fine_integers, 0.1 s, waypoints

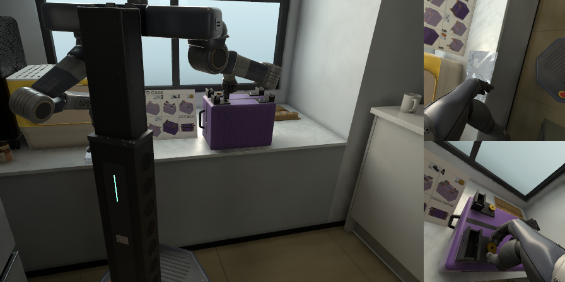R 644 -131 962, 1 0 -100, 98 18 1, 19, tips 15 29 124, 24 63 126, 6 64 125, -10 40 65, -21 39 59. L 127 306 812, -44 26 -86, -90 -4 44, 96, tips 15 12 123, 21 -106 124, 4 -106 125, -13 -107 122, -28 -104 102. Base. Camera -821 -504 1392, 87 26 -41, 30 -95 3
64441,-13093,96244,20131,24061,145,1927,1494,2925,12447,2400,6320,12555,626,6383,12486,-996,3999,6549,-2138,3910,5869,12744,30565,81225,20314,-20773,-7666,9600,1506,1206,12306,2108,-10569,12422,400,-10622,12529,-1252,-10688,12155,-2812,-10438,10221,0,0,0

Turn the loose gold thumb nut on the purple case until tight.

64441,-13093,96044,21163,23161,133,311,1794,5625,11347,2133,4968,12007,520,5228,11955,-997,3997,6310,-2038,4010,5569,12741,30634,81195,20306,-20770,-7656,9600,1506,1206,12306,2108,-10568,12423,400,-10622,12529,-1252,-10687,12155,-2812,-10438,10221,7,-4,-4
